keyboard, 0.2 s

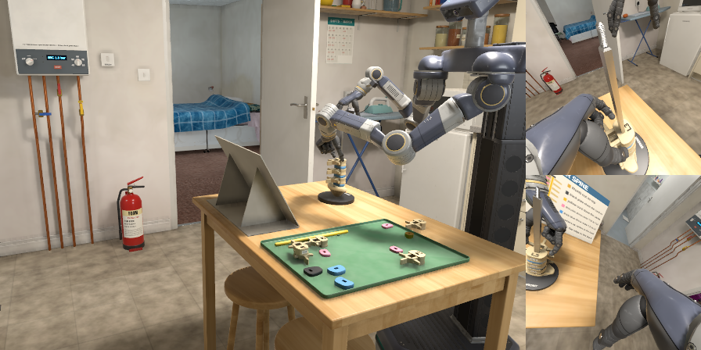R 380 237 1939, 0 100 0, -100 0 -5, 96, tips 15 -12 123, 21 106 124, 4 106 125, -13 107 122, -28 104 102. L 305 352 1711, 43 90 13, 30 -1 -95, 38, tips 15 -9 125, 16 -79 125, 6 -45 63, -10 -43 56, -22 -42 51. Base. Camera 1275, 0 25 97, 100 -1 0

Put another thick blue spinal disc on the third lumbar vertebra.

L> a20 r11 s25 q2 z3 thumb 0 -2 0 middle 0 1 5 ring 0 0 3 little 0 1 3
